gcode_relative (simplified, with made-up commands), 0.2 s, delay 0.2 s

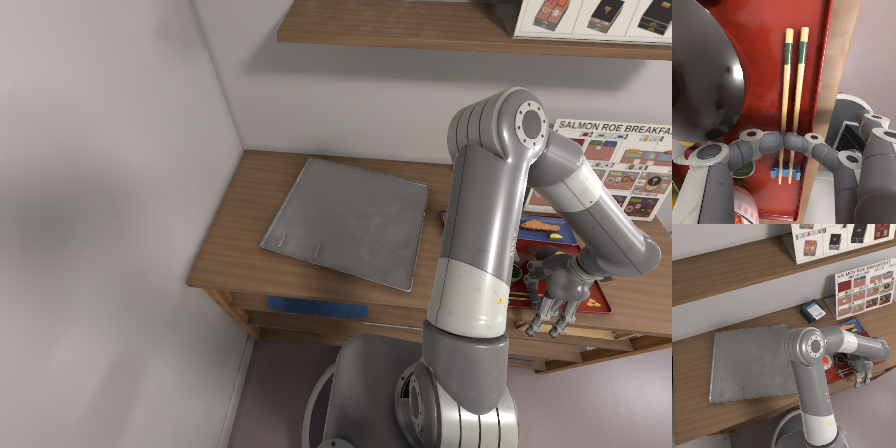R 392 -311 25, 5 3 -100, -99 -12 -6, 0, tips 0 -14 158, 30 101 173, 0 9 160, -30 101 173. Base. Camera 11 170 767, 56 11 -82, 19 -98 0

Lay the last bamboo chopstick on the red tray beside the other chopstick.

G91 G1 X0.0 Y0.0 Z0.0 A0.0 B0.0 C0.0 S15.8
M100 (thumb) 0.0 -1.7 0.0
M100 (index) 0.0 10.6 -7.3
M100 (middle) 0.0 2.3 0.0
M100 (ring) 0.0 10.8 -7.3
